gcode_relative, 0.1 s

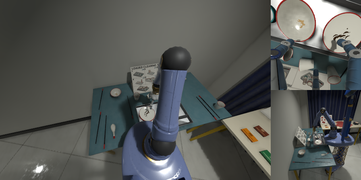R 394 -132 891, -1 -6 -100, 25 97 -6, 126, tips 0 -71 146, 61 35 147, -61 35 146. Base. Camera 14 134 1601, 61 -14 -78, -23 -97 0

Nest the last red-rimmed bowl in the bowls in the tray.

G91 G1 X15.1 Y19.9 Z0.2 A0.1 B0.0 C-0.5 S125.6
